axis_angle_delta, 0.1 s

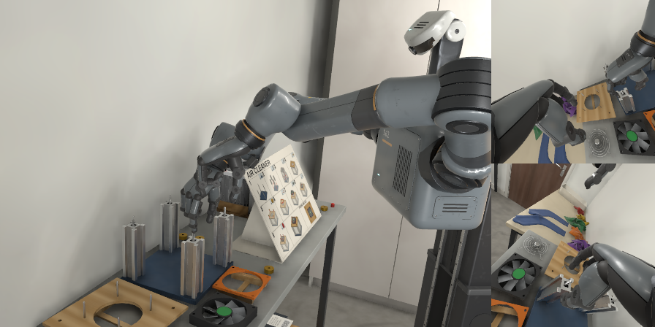R 588 -37 218, 2 0 -100, 68 73 2, 31, tips 17 13 123, 26 79 125, 6 44 75, -13 40 66. L 560 120 353, 0 -1 -100, -98 20 0, 31, tips 17 -13 124, 26 -79 125, 6 -43 74, -13 -40 67. Base. Camera 615 1025 697, -12 -95 -29, -99 10 6

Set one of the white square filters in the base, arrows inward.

right position: -2.8 0.0 -0.2; rotation: 0.00 0.98 0.20 0.2; gripper: 3.2; thumb: 0.0 0.0 0.0; index: 0.0 0.0 0.0; middle: 0.0 0.0 0.0; ring: 0.0 0.0 0.0
left position: 0.0 0.0 0.0; rotation: 0.61 -0.78 0.12 0.1; thumb: 0.0 0.0 0.0; index: 0.0 0.0 0.0; middle: 0.0 0.0 0.0; ring: 0.0 0.0 0.0
base: 0.0 0.0 0.0
